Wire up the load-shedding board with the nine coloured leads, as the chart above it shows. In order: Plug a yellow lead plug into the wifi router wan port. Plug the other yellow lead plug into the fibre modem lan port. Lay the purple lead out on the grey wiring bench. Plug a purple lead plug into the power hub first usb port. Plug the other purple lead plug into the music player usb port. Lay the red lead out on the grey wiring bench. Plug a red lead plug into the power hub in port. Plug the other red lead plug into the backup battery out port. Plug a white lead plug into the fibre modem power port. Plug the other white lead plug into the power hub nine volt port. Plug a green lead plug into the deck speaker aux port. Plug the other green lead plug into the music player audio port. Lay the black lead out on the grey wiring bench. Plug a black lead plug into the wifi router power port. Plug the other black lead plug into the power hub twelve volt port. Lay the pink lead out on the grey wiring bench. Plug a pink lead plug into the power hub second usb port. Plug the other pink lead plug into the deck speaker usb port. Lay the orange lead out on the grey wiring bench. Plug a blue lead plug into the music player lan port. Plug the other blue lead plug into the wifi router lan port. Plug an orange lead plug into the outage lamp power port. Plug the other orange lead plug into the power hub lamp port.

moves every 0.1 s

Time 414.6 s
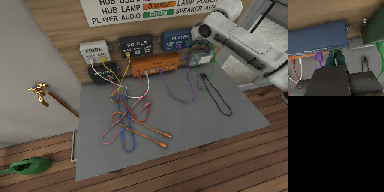C557 R566592393487583553597500524011e610557286 E486557

hold
R500499499
hold
hold
R500499499500500500515
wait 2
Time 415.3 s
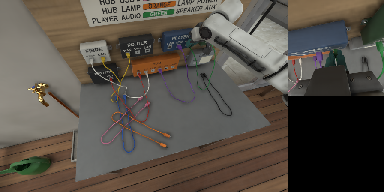C557 R566592393487582555597500524011e611558285 E486557

hold
R500499499
hold
hold
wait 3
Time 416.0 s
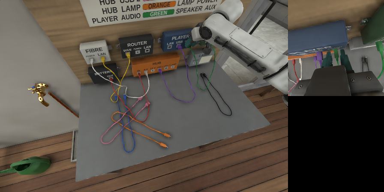C557 R566592393487582555597500524026e611558285 E486557

R503489489500500500493
R506478477500499500500e519493488
R510474464499497500500e527493480
R512480455498494499500e530497473
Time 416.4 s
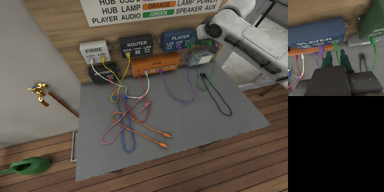C557 R568585384486583555597500525023e618557280 E486557

R516491449496489499500e531499468
R520503448493484498500
R525513451492480497500
R529519455492477496500
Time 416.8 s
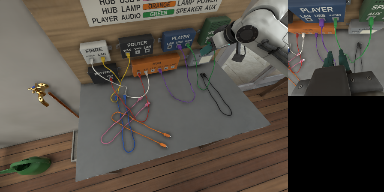C557 R576585364478587545589499545019e630557266 E486557

R532523458492475495500
R532525460491475494500e518493473
R532525462492475493500e516491476
R533525464493474493500e513492479
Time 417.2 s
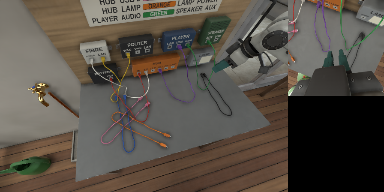C557 R587594349473592528571499570019e637555253 E486557

R533526465494474493500e511495479
R533527466494475492500
R534528466495475491500
R534530466496475490500
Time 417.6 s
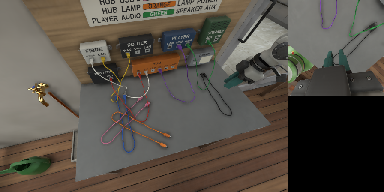C557 R603606332478597509536500593019e641554245 E486557

R532533467498476491500
R531535468498478491500e506501477
R527537472499481492500
R523537477500484493500
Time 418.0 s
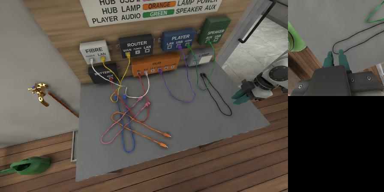C557 R615619320487599501508500600019e644555236 E486557

R515534484500489496500
R508526491500493497500
R503515497
hold
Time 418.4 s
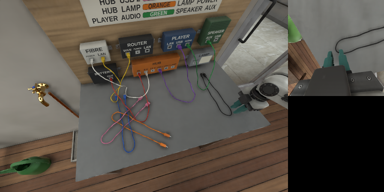C557 R620632314493600499493500600019e643559232 E486557

hold
hold
hold
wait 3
R500507500500507500500
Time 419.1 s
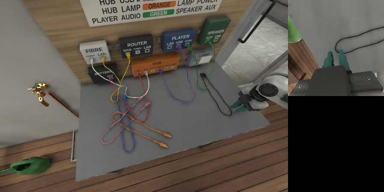C557 R620633315493600500494500600019e643559232 E486557

R500514500500513500500
R500516500500516500500
R500515500500516500500
R500516499500516500500
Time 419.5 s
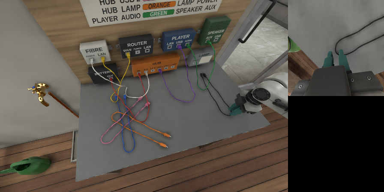C557 R620640315493600501517500599019e641565231 E486557

R500517499500515500500
R500519500500509500500e495510499
R500519500
R500512500
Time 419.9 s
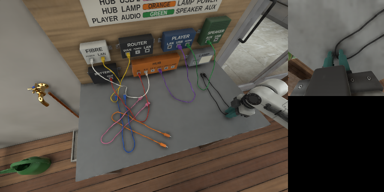C557 R620646315493600502528500596019e638570231 E486557

hold
hold
R500499500500500500481
hold
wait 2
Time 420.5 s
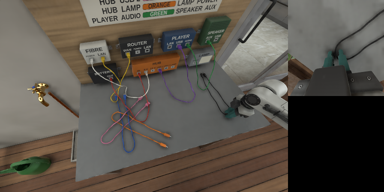C557 R620647315493600502528500596018e638570231 E486557

hold
hold
hold
hold
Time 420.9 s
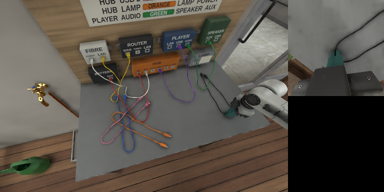C557 R620647315493600502528500596003e638570231 E486557

R499484501
R499466503
R498453507
R497449512
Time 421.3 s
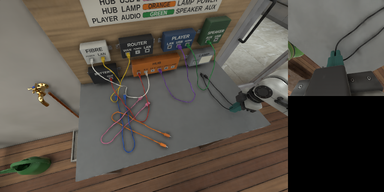C557 R620636316494600502528500596003e640565231 E486557

R495448519e508473519
R493449524500502501500e506472524
R492451529501505503500
R491453532501507505500
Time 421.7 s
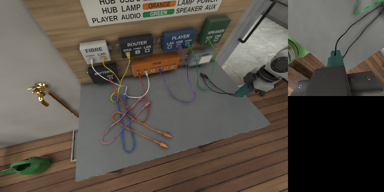C557 R617612327491600503532500595003e643554240 E486557

R490455534502509505500
R490457536502511506500
R489458538503512506500e494479528
R489458539504512507500
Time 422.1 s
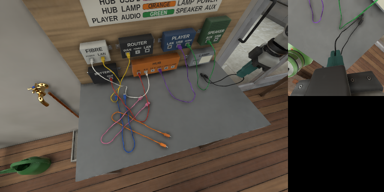C557 R612594343484598509547500588003e641547253 E486557

R489458540504512507500
R489459540504512506500
R489458539504512506500
R490456537505512506500e489478523
